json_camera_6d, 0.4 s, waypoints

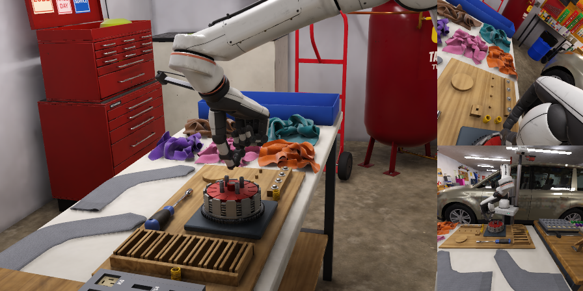R 36 35 1120, 4 95 31, 66 -26 70, 0, tips 23 57 173, 24 75 175, 9 62 102, -14 57 91, -30 56 82. Base. Camera 506, -4 -95 -30
{"arm": {"position": [0.036, 0.035, 1.120], "rotation": [-0.750, -0.173, 0.639, 0.660, -0.260, 0.705], "gripper": 0.000, "thumb": [0.023, 0.057, 0.173], "index": [0.024, 0.075, 0.175], "middle": [0.009, 0.062, 0.102], "ring": [-0.014, 0.057, 0.091], "little": [-0.030, 0.056, 0.082]}, "base": [0.000, 0.000, 0.000]}

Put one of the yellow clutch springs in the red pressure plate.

{"arm": {"position": [0.046, 0.062, 1.186], "rotation": [-0.459, -0.245, 0.854, 0.887, -0.186, 0.423], "gripper": 0.006, "thumb": [0.022, 0.047, 0.176], "index": [0.022, 0.086, 0.178], "middle": [0.009, 0.062, 0.105], "ring": [-0.014, 0.057, 0.093], "little": [-0.030, 0.056, 0.084]}, "base": [0.000, 0.000, 0.000]}
